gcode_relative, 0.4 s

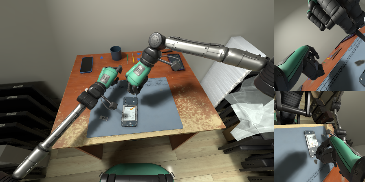R 462 -4 845, 10 2 -99, -67 74 -6, 0, tips 13 38 125, 21 48 122, 4 54 123, -9 33 67, -19 34 62. L 582 94 824, 73 -26 -63, -52 38 -76, 10, tips 17 -29 107, 18 -65 108, 6 -43 74, -10 -40 66, -21 -40 60. Base. Head 0 44. Camera 148 0 1258, 60 0 -80, 0 -100 0

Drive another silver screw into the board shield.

T1 G91 G1 X-0.4 Y0.0 Z0.3 A0.0 B0.0 C-0.5 S0.4
T2 G91 G1 X0.0 Y0.0 Z0.0 A0.0 B0.0 C0.0 S10.3
